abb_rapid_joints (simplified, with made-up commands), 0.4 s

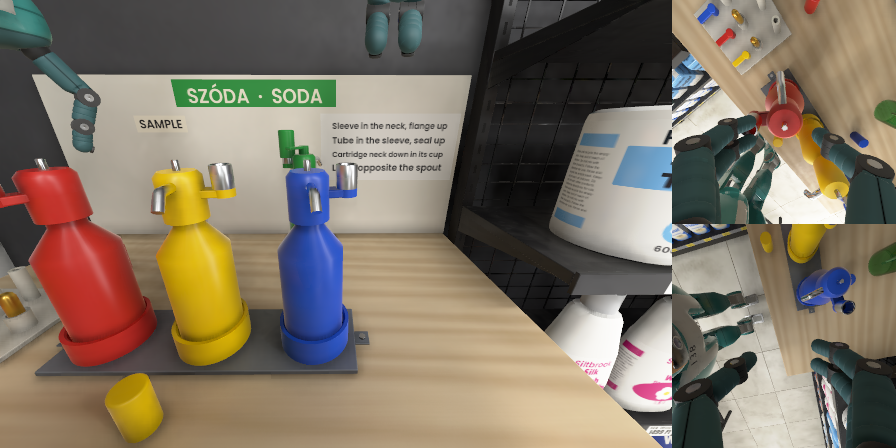R joints 113 47 -65 106 113 -99 98, 367 -36 366, -1 1 -100, 98 -18 -1, 59, tips 0 -39 145, 12 38 147, -12 37 147. L joints 121 79 -107 96 -67 81 -4, 479 328 289, 0 1 -100, 78 -62 -1, 61, tips 0 40 146, 12 -38 146, -12 -39 146. Torso joints 472. Base. Camera 201 -1 301, 93 -1 -37, -1 -100 0
T_ROB_R: MoveAbsJ [113.2,47.0,-64.5,106.3,112.7,-99.0,98.1], v10, fine, tool0;
T_ROB_R: g_MoveTo 59.3;
T_ROB_R: Set_thumb [0.0,-38.8,145.3];
T_ROB_R: Set_index [11.5,37.7,146.8];
T_ROB_R: Set_middle [-11.5,37.4,146.6];
T_ROB_L: MoveAbsJ [121.2,79.4,-107.5,95.7,-66.7,80.7,-4.3], v10, fine, tool0;
T_ROB_L: g_MoveTo 60.9;
T_ROB_L: Set_thumb [0.0,39.7,145.6];
T_ROB_L: Set_index [11.5,-38.2,146.2];
T_ROB_L: Set_middle [-11.5,-38.5,146.1];
Set_torso [472.2];
Set_base [0.0,0.0,0.0];

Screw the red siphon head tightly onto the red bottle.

T_ROB_R: MoveAbsJ [113.1,47.0,-64.6,106.3,112.7,-98.9,98.1], v10, fine, tool0;
T_ROB_R: g_MoveTo 59.7;
T_ROB_R: Set_thumb [0.0,-38.8,145.4];
T_ROB_R: Set_index [11.5,37.3,146.6];
T_ROB_R: Set_middle [-11.5,37.8,146.6];
T_ROB_L: MoveAbsJ [124.2,78.7,-112.1,95.5,-65.1,78.9,42.5], v50, fine, tool0;
T_ROB_L: g_MoveTo 61.5;
T_ROB_L: Set_thumb [0.0,39.6,145.7];
T_ROB_L: Set_index [11.5,-38.5,146.3];
T_ROB_L: Set_middle [-11.5,-38.9,146.1];
Set_base [-0.1,0.0,0.0];
